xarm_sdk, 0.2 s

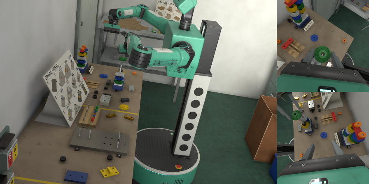R 525 -149 1033, 7 57 -82, 99 -12 0, 60. L 427 49 1003, 21 -53 -82, -93 -37 0, 58. Base. Camera 488 2007 1771, -9 -89 -46, -99 3 15
right.set_servo_cartesian([524.9, -149.4, 1032.7, -179.8, -35.3, 82.9])
right.set_gripper_position(467)
left.set_servo_cartesian([427.0, 48.5, 1002.8, -179.9, -34.9, -68.5])
left.set_gripper_position(446)
base.move(0.0, 0.0, 0.0)

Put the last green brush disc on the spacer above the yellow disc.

right.set_servo_cartesian([524.8, -149.5, 1032.7, -179.8, -35.3, 82.9])
left.set_servo_cartesian([425.3, 48.1, 994.1, -179.9, -34.8, -68.2])
left.set_gripper_position(370)
base.move(0.0, 0.2, 0.0)
